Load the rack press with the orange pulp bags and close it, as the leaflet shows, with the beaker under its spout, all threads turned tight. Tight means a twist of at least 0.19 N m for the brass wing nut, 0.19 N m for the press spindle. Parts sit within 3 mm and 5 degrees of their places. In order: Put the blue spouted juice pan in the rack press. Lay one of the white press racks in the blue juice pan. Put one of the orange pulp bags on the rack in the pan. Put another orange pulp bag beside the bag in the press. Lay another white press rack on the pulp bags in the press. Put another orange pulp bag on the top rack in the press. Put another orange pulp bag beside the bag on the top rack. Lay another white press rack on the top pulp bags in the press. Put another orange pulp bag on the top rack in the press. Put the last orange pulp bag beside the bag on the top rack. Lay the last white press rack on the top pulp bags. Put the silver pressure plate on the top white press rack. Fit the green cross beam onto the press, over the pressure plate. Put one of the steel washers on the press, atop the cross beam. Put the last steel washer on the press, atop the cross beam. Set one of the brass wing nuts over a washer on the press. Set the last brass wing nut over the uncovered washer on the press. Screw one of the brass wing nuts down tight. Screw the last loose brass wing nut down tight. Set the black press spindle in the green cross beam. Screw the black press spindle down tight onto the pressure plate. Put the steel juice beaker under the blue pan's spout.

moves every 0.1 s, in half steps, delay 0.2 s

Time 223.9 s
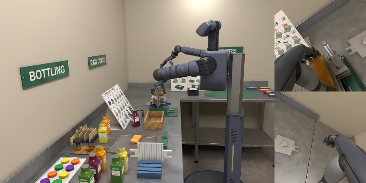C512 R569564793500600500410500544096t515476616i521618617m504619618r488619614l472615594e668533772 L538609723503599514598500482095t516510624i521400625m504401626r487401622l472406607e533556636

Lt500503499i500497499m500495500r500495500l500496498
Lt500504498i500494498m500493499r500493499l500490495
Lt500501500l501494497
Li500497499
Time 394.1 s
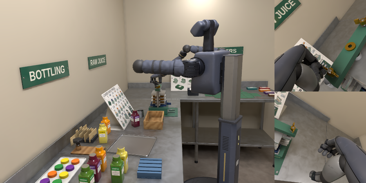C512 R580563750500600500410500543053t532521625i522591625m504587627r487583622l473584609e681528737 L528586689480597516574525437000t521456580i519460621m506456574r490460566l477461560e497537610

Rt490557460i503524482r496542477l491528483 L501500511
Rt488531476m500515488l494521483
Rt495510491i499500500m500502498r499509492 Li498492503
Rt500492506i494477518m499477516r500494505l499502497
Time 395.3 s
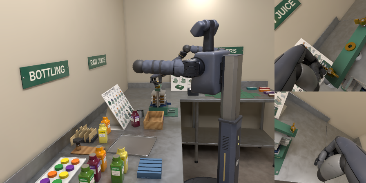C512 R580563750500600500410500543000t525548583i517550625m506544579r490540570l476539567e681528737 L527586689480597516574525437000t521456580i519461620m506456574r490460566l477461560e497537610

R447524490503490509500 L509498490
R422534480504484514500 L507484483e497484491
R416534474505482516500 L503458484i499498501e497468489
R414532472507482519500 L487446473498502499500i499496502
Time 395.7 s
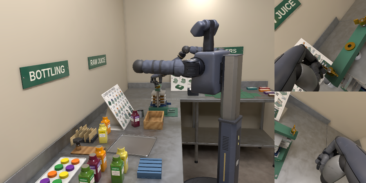C512 R572567749496600502408495538000t522544581i517547624m506544574r490540566l478538560e676526739 L529586688480597517574526437000t521456580i518457622m506456574r490460566l477461560e497535609

R417532471507482519500 L461454450495506496500
R416532472505482518500 L434466434494510494500
R412534473505482518500 L424478427494510492500e476490365
R431528479502486515500 L423484424492510491500
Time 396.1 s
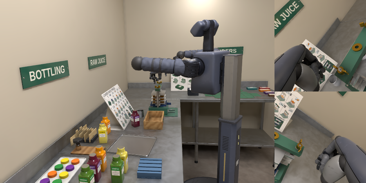C512 R556573745484599504405484527000t522544581i517547624m506544574r490540566l478538559e667526742 L525577682482597515573524436000t521456580i517453624m506456574r490460566l477461560e494531601

R467514490 L425484425492510491500
L430482427494510494500
L433482425494510494500
R504498499502500501500 L432484423492510493500e526504387
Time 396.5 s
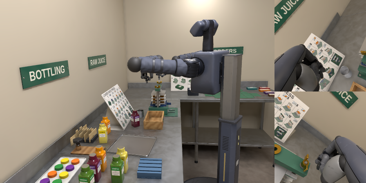C512 R542578741475597504405475517000t522544581i517547624m506544574r490540566l478538559e657528744 L506572664489599511568515428000t521456580i517453624m506456574r490460566l477461560e492531565

L430484420492510493500e533502399
L430482420492510493500
L432480423492512493500
L431476425492512493500
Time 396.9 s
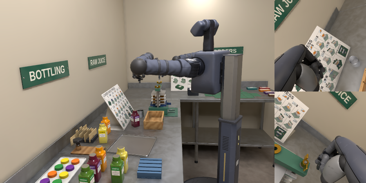C512 R542578740475597505405474517000t522544581i517547624m506544574r490540566l478538559e657528744 L492569647495600506563508423000t521456580i517453624m506456574r490460566l477461560e498532543

L431476425491510495500
L445480441495506496500
L473492471496504499500
hold
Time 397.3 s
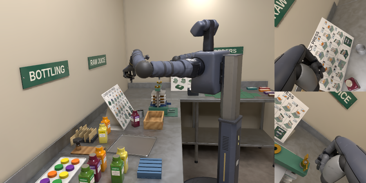C512 R542578741474597505405474517000t522544581i517547624m506544574r490540566l478538559e657528744 L479564632499600501558501418000t521456580i517453624m506456574r490460566l477461560e503534534

hold
hold
hold
R496514499
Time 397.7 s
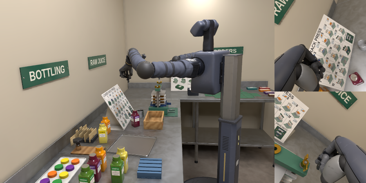C512 R542578741475597505405474517000t522544581i517547624m506544574r490540566l478538559e657528744 L476563629500600499556500417000t521456580i517453624m506456574r490460566l477461560e504534532

R494528498
R496534501
R501528498
R519516487
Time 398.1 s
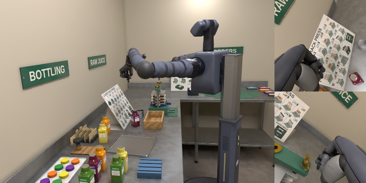C512 R542581740475597505405474517000t522544581i517547624m506544574r490540566l478538559e656529744 L476563629500600499556500417000t521456580i517453624m506456574r490460566l477461560e504534532

R532504472e528500496
R519498460
R493498454
R469500465
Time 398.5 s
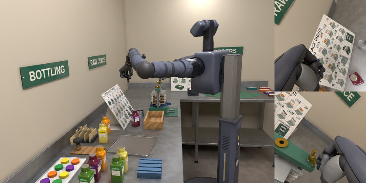C512 R545585737474597505405474517000t522544581i517548624m506544574r490540566l478538559e659531744 L476563629500600499556500417000t521456580i517453624m506456574r490460566l477461560e504534532

R454500486
R455500516
R472500537
R503502545
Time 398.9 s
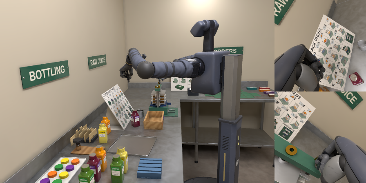C512 R540585731475597505405474517000t521544581i518545624m506544574r490540566l478538559e652530745 L476563629500600499556500417000t521456580i517453624m506456574r490460566l477461560e504534532

R528500540i499503501
R544500520i499503501
R547500491i500502501e547500496
R531500468e524502497
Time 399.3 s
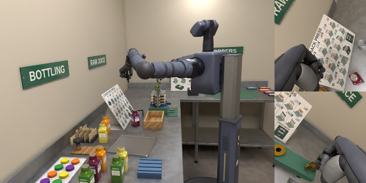C512 R539585739475597505405474517000t521544581i517548624m506544574r490540566l478538559e653530745 L476563629500600499556500417000t521456580i517453624m506456574r490460566l477461560e504534532

R508500454
R480502454i500498499
R457502468
R450500499
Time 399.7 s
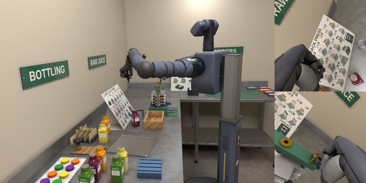C512 R546585735474597505405474518000t521544581i517548625m506544574r490540566l478538559e659531744 L476563629500600499556500417000t521456580i517453624m506456574r490460566l477461560e504534532

R460500528i500502501e468486501
R488500545
R515500546i499503501
R537500530i499504501
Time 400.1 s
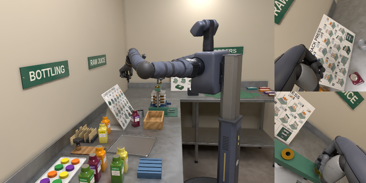C512 R536585735475597505405474517000t521544580i518545624m506544574r490540566l478538559e650529745 L475564629500600499556500417000t521456580i517453624m506456574r490460566l477461560e504534532

R546500506 L502498501
R540500479
R523500459i500502501
R493502454
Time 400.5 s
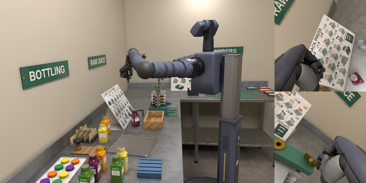C512 R544585739474597505405474517000t521544581i517549625m506544574r490540566l478538559e658531744 L476563629500600499556500417000t521456580i517453624m506456574r490460566l477461560e504534532

R468502461
R454500486i500502500
R452500513e453492502
R472500536i499503501e481486500
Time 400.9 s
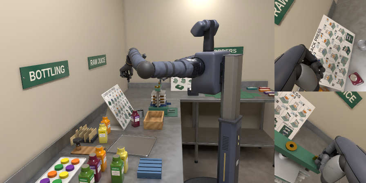C512 R542586731475597505405474517000t521544581i518547624m506544574r490540566l478538559e653531745 L476563629500600499556500417000t521456580i517453624m506456574r490460566l477461560e504534532

R500500548
R528500540
R544500520
R545502491
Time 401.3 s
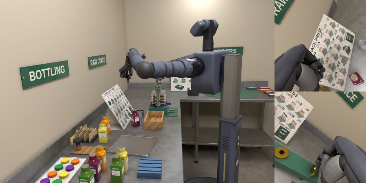C512 R537586737475597505405474517000t521544581i517548625m506544574r490540566l478538559e651529745 L475564629500600499556500417000t521456580i517453624m506456574r490460566l477461560e504534532

R533500466
R506500454i500498499
R479502452i500497499
R457500470
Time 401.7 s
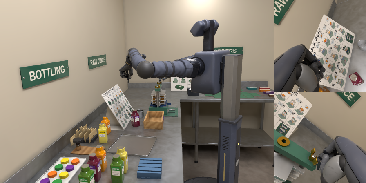C512 R546586736474597505405474518000t521544581i517550625m506544574r490540566l478538559e659531744 L476563629500600499556500417000t521456580i517453624m506456574r490460566l477461560e504534532

R451500497
R462500528e470490501
R486500546e490490499
R516500545e521492498
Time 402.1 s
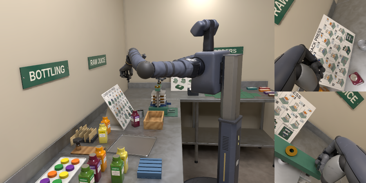C512 R538586732475597505405474517000t521544581i517546624m506544574r490540566l478538559e650530745 L476563628500600499556500417000t521456580i517453624m506456574r490460566l477461560e504534532

R534500533i500501500
R528500517
R511500505
Ri500498499
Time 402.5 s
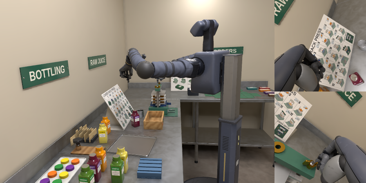C512 R541586740474597505405474517000t521544581i517549625m506544574r490540566l478538559e655530745 L476563629500600499556500417000t521456580i517453624m506456574r490460566l477461560e504534532

Ri500498500
hold
hold
R507500496i500498499
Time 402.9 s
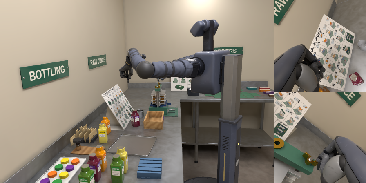C512 R541586741475597505405474517000t521544581i517548624m506544574r490540566l478538559e655530745 L476563629500600499556500417000t521456580i517453624m506456574r490460566l477461560e504534532

R512500493i500499500
R515500492i500498499
R515500492i500501500
R514500490i500499500
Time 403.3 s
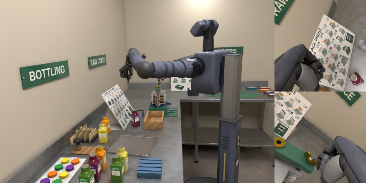C512 R542586740475597505405474517000t521544581i517548625m506544574r490540566l478538559e656530744 L476563629500600499556500417000t521456580i517453624m506456574r490460566l477461560e504534532

R510500488i500501500
R508500486i500501500
R507500485i501497499
R504498487i501494499
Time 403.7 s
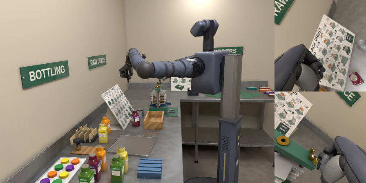C512 R545586738474597505405474517000t521544581i516552626m506544574r490540566l478538559e659531744 L476563629500600499556500417000t521456580i517453624m506456574r490460566l477461560e504534532

R501498490i501493498
hold
Ri501491497
hold
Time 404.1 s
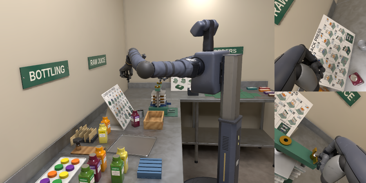C512 R546586737474597505405474518000t521544581i516553626m506544574r490540566l478538559e659531744 L476563629500600499556499417000t521456580i517453624m506456574r490460566l477461560e504534532

R503500490i501493497
R502500486i501493498
R501500482
hold
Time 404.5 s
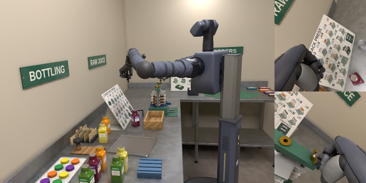C512 R546586737474597505405474518000t521544581i517549625m506544574r490540566l478538559e659531744 L476563629500600499556499417000t521456580i517453624m506456574r490460566l477461560e504534532

Ri501493497
hold
hold
Ri501494498 Lt500500502i500497501m500500501
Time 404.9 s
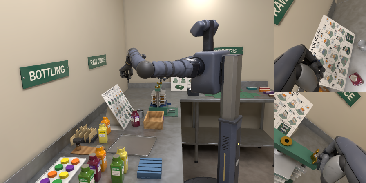C512 R546586737474597505405474518000t521544581i517549625m506544574r490540566l478538559e659531744 L476563629500600499556499417000t521456580i517453624m506456574r490460566l477461560e504534532

Lt500501515i499483504m499499511
Lt497517537i501462504m499487533l501500500
Ri502492497 Lt495545541i502455501m499457547
Ri502491497 Lt495552528i505460497m501443539
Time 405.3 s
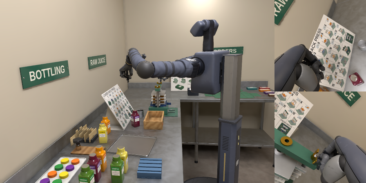C512 R546586737474597505405474518000t521544581i517549625m506544574r490540566l478538559e659531744 L476563629500600499556499417000t521456588i517443627m506456580r490460566l477461560e504534532

Lt497540509i505476496m501456519l501500500
Lt499520499i504488497m501476502
Lm501489499
Lt500503499i502498499
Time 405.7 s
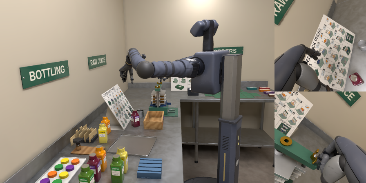C512 R546586737474597505405474518000t521544581i518548625m506544574r490540566l478538559e659531744 L476563629500600499556499417093t515507624i522397625m506402626r490460566l478461560e504534532

Lm500496500
Ri501491496
hold
Li500496499
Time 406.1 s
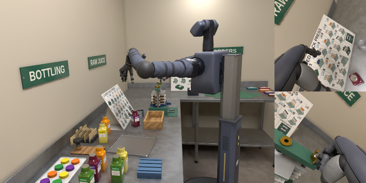C512 R546586737474597505405474518000t521544581i518548625m506544574r490540566l478538559e659531744 L476563629500600499556499417096t515512623i524398625m506394625r490460566l479461560e504534532

hold
R502498486i501493497
hold
Ri501494497
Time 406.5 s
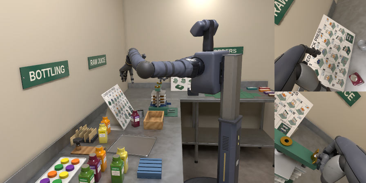C512 R546586737475597505405474518000t521544581i517547624m506544574r490540566l478538559e659531744 L476563629500600499556499417096t515512623i524395624m506394625r490460566l479461560e504534532

hold
Ri501494498
Ri500496498 Lt500496501i500504501m500502500
R497498495i502490496 L477506474502486501500t500486501i500513501m500510500
R496496507i501491496 L442514445502468501500t500484501i500514501m500512500
R495480511i501493497 L420520427500458500500t500487500i500512500m500512500
R495458511i501493497 L416524426500456500500t500495500i500504500m500511500
